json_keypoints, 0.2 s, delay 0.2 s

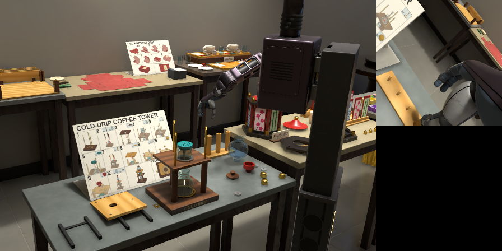R 446 -338 242, 0 0 -100, 98 -18 0, 47, tips 13 10 105, 20 69 105, 5 69 105, -8 34 55, -18 32 50. Base. Camera -187 1229 777, 40 -86 -33, -90 -43 3
{"arm": {"points": [446.2, -338.4, 361.8, 413.1, -332.2, 241.8, 478.7, -344.1, 241.7], "thumb": [12.7, 9.7, 104.8], "index": [20.3, 69.2, 105.5], "middle": [5.5, 68.7, 105.3], "ring": [-8.3, 34.2, 55.3], "little": [-17.9, 32.3, 50.0]}, "base": [0.0, 0.0, 0.000]}

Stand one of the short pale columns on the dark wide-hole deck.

{"arm": {"points": [459.4, -415.7, 289.3, 429.7, -399.8, 169.4, 488.5, -432.0, 169.3], "thumb": [12.9, 9.9, 104.8], "index": [20.4, 69.3, 105.5], "middle": [5.5, 69.1, 105.3], "ring": [-8.3, 34.1, 54.8], "little": [-17.4, 32.4, 49.4]}, "base": [0.1, 0.2, 0.000]}
